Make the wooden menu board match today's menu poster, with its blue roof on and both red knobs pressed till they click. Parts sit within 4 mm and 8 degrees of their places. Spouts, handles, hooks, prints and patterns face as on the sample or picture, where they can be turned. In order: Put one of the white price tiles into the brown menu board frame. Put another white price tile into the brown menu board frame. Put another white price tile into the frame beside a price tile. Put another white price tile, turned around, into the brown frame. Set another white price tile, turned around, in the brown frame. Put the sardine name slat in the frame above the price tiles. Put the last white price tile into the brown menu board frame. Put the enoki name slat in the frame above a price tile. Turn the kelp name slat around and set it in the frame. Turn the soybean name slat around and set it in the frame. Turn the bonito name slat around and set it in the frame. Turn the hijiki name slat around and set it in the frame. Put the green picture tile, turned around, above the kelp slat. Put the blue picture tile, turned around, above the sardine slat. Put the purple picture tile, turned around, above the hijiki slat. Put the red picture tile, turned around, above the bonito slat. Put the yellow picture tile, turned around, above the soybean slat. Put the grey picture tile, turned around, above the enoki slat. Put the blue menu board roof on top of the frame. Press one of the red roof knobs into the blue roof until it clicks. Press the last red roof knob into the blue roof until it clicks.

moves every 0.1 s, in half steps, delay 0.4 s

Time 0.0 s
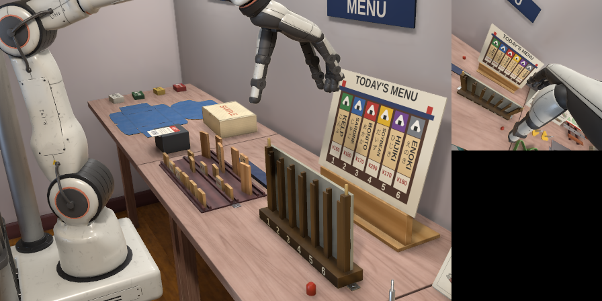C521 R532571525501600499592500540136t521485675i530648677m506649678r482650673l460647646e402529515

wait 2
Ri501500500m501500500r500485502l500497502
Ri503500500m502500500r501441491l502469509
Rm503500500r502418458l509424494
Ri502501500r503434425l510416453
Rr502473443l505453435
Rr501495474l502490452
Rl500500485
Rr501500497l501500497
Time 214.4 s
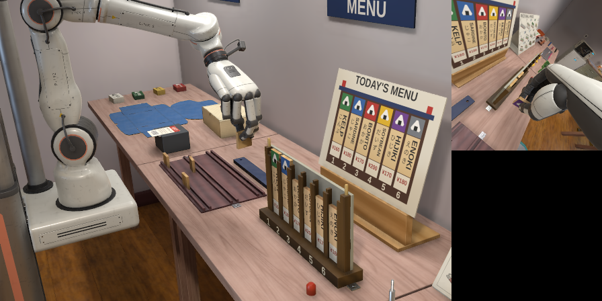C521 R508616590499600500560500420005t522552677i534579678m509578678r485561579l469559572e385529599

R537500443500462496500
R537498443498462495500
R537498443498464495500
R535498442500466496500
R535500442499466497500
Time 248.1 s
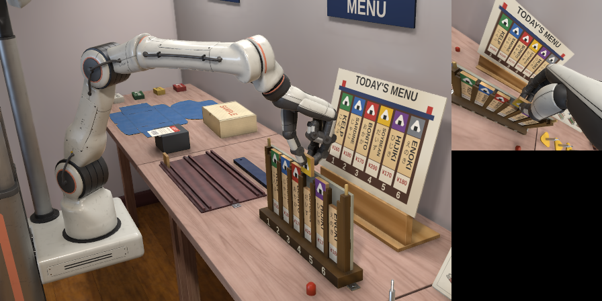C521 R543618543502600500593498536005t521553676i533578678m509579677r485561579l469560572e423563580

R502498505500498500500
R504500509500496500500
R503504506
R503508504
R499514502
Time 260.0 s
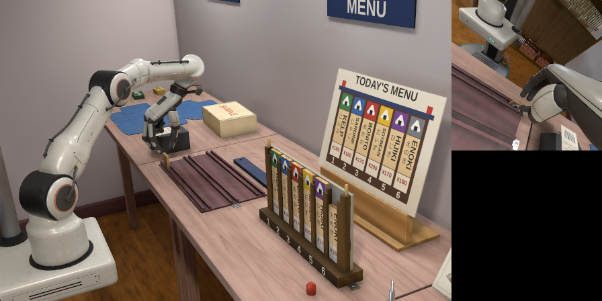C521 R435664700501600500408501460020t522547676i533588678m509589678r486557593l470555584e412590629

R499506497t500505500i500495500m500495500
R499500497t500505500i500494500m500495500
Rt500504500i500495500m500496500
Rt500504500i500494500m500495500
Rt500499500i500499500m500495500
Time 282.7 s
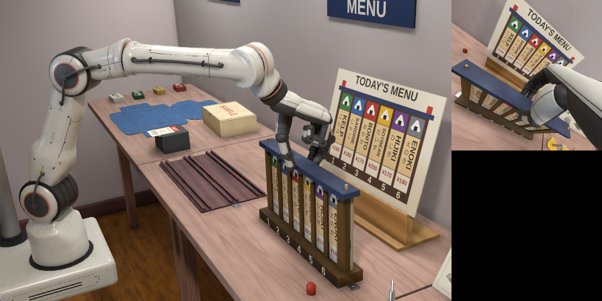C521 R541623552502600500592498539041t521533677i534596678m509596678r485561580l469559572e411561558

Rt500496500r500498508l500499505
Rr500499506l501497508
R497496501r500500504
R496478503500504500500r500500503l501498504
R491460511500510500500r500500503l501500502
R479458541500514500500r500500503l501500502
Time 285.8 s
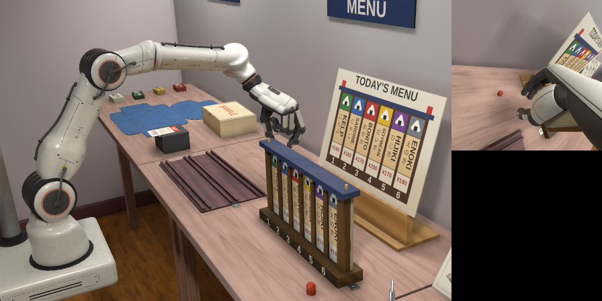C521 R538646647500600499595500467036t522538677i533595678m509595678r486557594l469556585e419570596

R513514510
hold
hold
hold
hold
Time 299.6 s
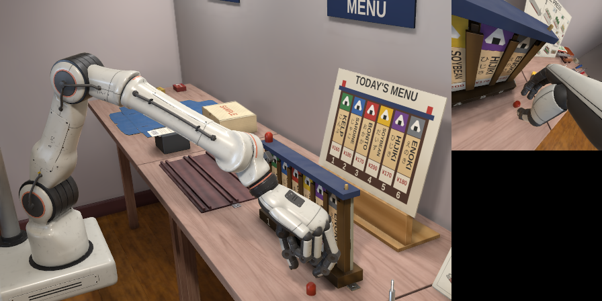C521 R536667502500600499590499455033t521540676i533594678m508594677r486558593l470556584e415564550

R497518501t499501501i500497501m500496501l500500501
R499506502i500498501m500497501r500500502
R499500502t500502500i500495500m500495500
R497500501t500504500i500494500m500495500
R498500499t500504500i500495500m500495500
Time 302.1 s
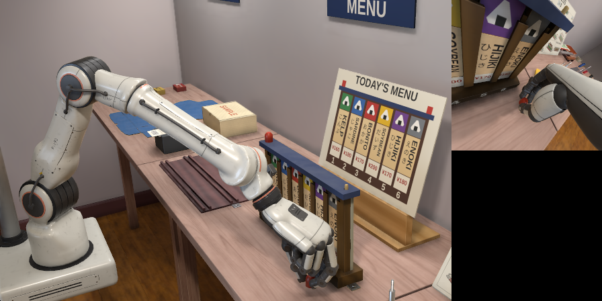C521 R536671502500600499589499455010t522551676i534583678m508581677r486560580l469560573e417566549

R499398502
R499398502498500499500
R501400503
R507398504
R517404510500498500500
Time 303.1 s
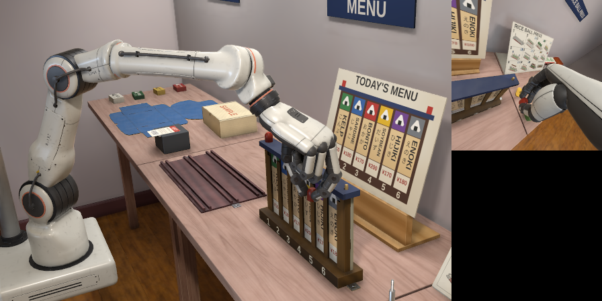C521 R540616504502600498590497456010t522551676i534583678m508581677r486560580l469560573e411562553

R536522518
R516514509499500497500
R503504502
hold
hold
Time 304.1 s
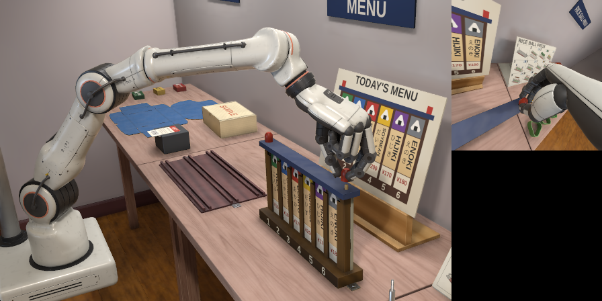C521 R557614511503600498589497455010t522551676i534583678m509582677r485561579l468560572e426571552

R497508501499500502500
R497510501
R496510503
hold
hold
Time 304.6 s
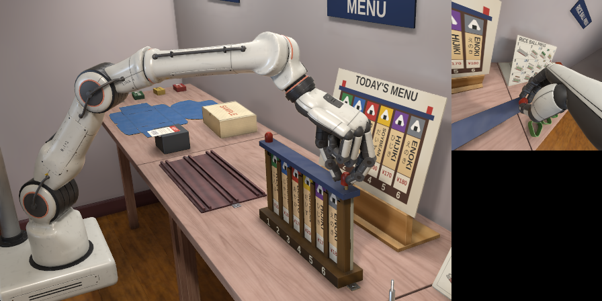C521 R557617511502600498589497455010t522551676i534583678m509582677r485561579l468560572e426570552

hold
R496506503t503532487i495479492m499485494
R495516502t503533486m499485493
R495522502500500500500
R495528502i496479491
R496532503t504534486i497481493m500484492
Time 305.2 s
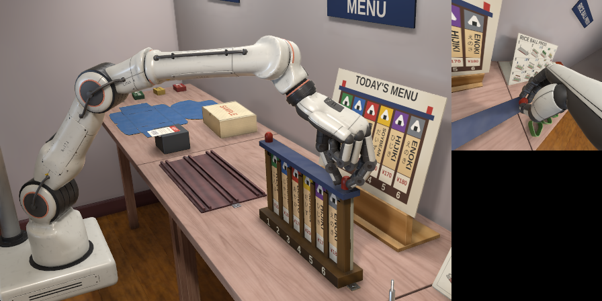C521 R557618511502600498589497455010t522552676i534583678m509582677r485561579l468560572e426570552

R496534503
R496534503
hold
hold
R498516503t503527489i496485494m499486494r500501499l501500499
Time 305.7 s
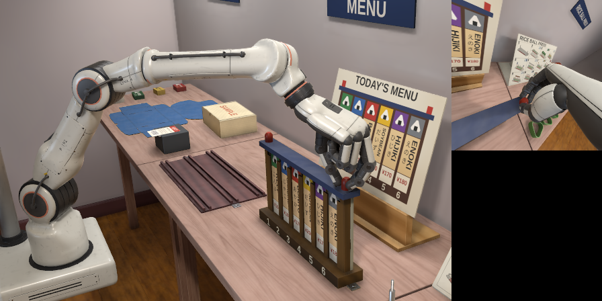C521 R557619511504600497589495456009t521552675i534583678m508582677r485561579l468560572e424569552

R498498503t502520493i496488496m499490496
R496492503t501513496i497492497m499493498r500501499l500500499
R496488503t501509498i498494498m500495499
Rt501506498i498494498m500496499
Rt501505499i498495499m500497499l501500501
Rt500503499i499496499r500500501
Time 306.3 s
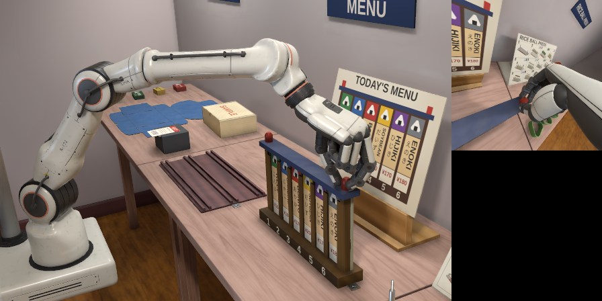C521 R557619511503600497589496455010t522552675i535583678m509582677r486561579l469560572e425570552

Rm500498499r500499502l501499502
Rt500502499i499497499
Rt500501500i499499500m500499500r500500499l500500499
R496496503t500499500i499500500m500500499r500501498
Rt500499500i500501500m500501500l500501499
Rt500498500i500501500m500502500
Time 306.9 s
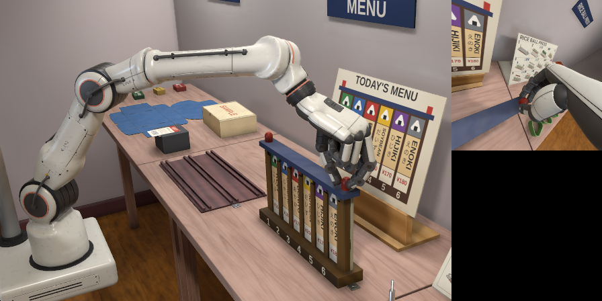C521 R557619511502600498589497455013t521550676i535585679m508584678r486561580l469559573e426570552

Rt500497500i500502500m500502500
Rt500494500i500506499m500505499r500499502l501499502
Rt500490500i499509499m500511499l501498503
Rm501509500r500497508l501498506
Ri500503500m501504501r500498505l501497508
R497494501t500497501i500501500m500501501r500498509
R497480501t500493501i500506500m500506500r500499507l500501504
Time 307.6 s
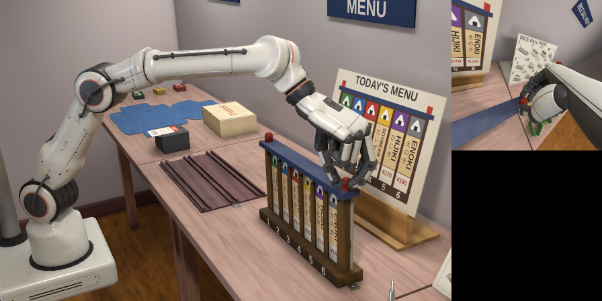C521 R557618511502600498589497455021t521546676i534589679m508588678r486561579l468560572e425570552

R497460501t500490500i500509499m500509499r500499506l501500502
R492444498i500507500l501500502
R485436494m500503500
R470432488l501499502
R459432484
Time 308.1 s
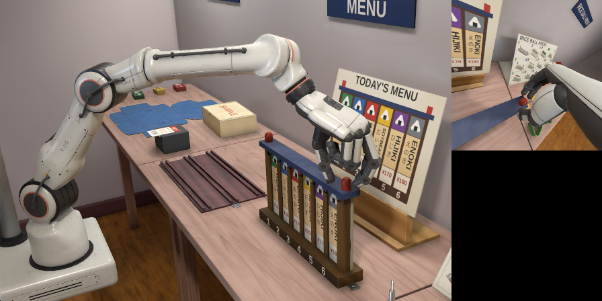C521 R557617511502600498589497455041t521535677i534598678m509598678r486557591l469556582e426570552

R460446485
R470464488
R482482495
R492492498
hold
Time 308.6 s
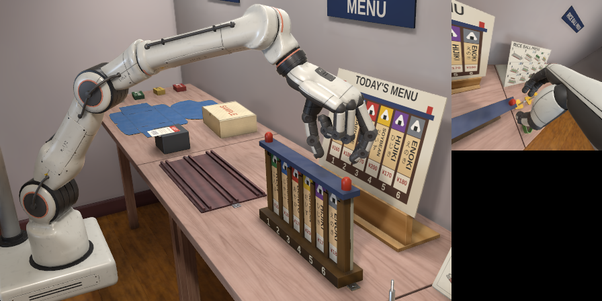C521 R552600509502600498589497455056t521528676i534605678m509605678r486557594l470555585e425570551

hold
hold
hold
hold
hold
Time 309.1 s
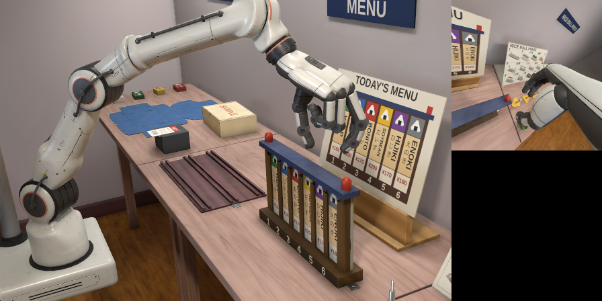C521 R548596507502600498589497455056t521528676i534605678m509605678r486557594l470555585e423569551

hold
hold
hold
hold
hold
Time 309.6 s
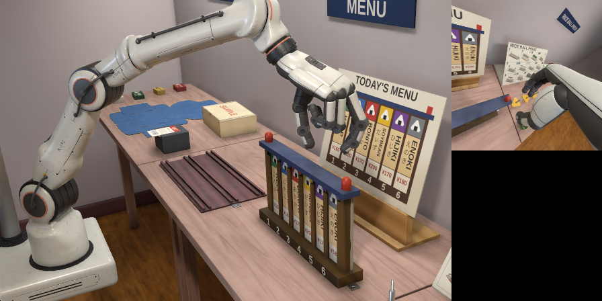C521 R548596507502600498589497455056t521528676i534605678m509605678r486557594l470555585e423569551

hold
hold
hold
hold
hold
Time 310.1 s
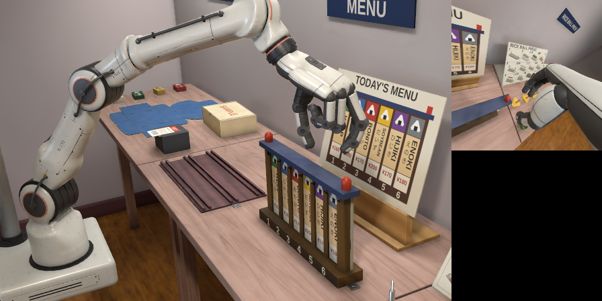C521 R548596507502600498589497455056t521528676i534605678m509605678r486557594l470555585e423569551

done
